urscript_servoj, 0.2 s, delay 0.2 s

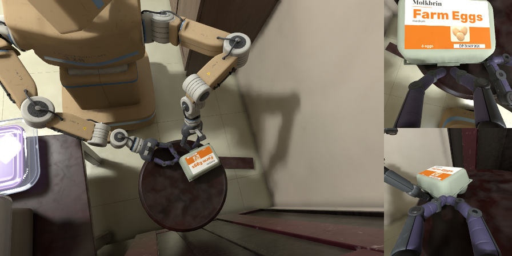R joints 100 -17 -112 54 10 -9 -165, 567 269 497, 43 88 -22, 85 -47 -23, 0, tips 0 -9 146, 0 3 147. L joints 140 55 -113 121 -71 -15 -97, 527 348 486, 46 4 -89, 30 -95 12, 7, tips 0 12 146, 0 -11 146. Torso joints 16. Camera 730 158 1387, -30 22 -93, 19 97 16
servoj([1.7475, -0.2941, -1.9618, 0.9377, 0.1720, -0.1576, -2.8822]) # right
rq_move(255) # right
set_thumb([0.000, -0.009, 0.146]) # right
set_index([0.000, 0.003, 0.147]) # right
servoj([2.4347, 0.9613, -1.9764, 2.1087, -1.2309, -0.2629, -1.6992]) # left
rq_move(242) # left
set_thumb([0.000, 0.012, 0.146]) # left
set_index([0.000, -0.011, 0.146]) # left
set_torso([0.016])

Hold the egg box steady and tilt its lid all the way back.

servoj([1.7461, -0.2969, -1.9623, 0.9329, 0.1701, -0.1547, -2.8817]) # right
rq_move(254) # right
set_thumb([0.000, -0.002, 0.143]) # right
set_index([0.000, -0.007, 0.142]) # right
servoj([2.4541, 0.9561, -1.9618, 2.0819, -1.2449, -0.2320, -1.7172]) # left
